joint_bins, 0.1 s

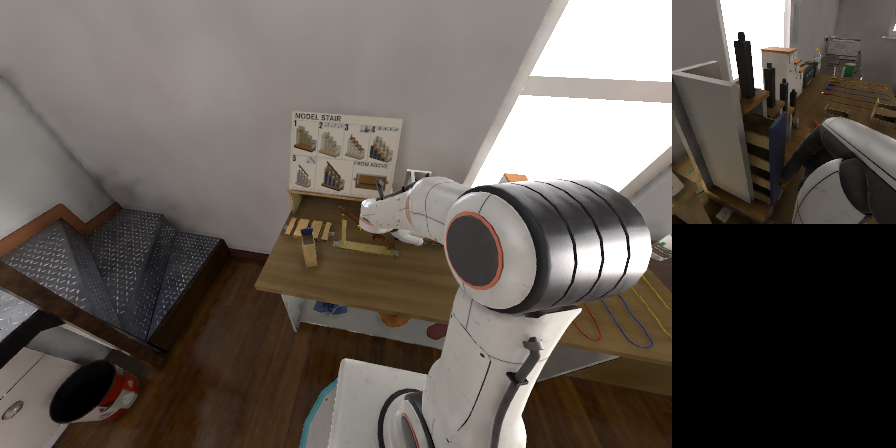R joints -19 12 123 -84 55 150, 639 28 107, 54 6 -84, 13 -99 1, 36, tips 21 27 177, 21 106 178, 9 61 105, -14 57 93, -30 55 83. Torso joints 450. Base. Camera 21 171 718, 69 12 -71, 18 -98 0

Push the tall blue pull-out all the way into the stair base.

129 132 123 129 127 126 67 128 128 128 128 128 128 128 128 128 128 128 128 128 128 128 128 128 128 128
